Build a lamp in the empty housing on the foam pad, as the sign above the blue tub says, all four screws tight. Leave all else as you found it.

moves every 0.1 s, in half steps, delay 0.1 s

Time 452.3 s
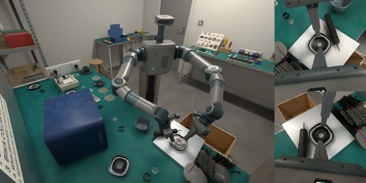C535 R565694390542591502505500400000e471621443 L585691391458591498495500600000e639608472

hold
hold
hold
hold
R492482507500504500540
R478468515501510502540
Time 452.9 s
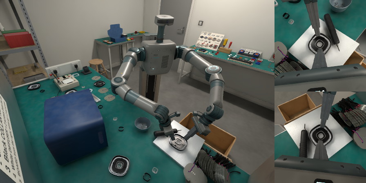C535 R565691390542591503505500400000e471619443 L585691391458591498495500600000e639608472

R441466530506528504539
R402476550510546509500e399468528 L500498504
R371488565513560512500e377462538
R356492575514568514500e369464550
R349496580516572513500e374470557
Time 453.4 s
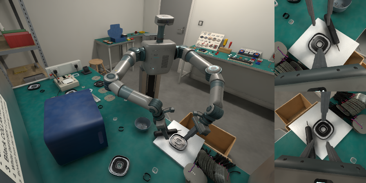C535 R552687397538592497484504401052e456613447 L585691391458591498495500600000e639608472

R347498581516572513500
R345500581517572515500
R345498581517572515500
R345498581517574515500
R343500582519574514500
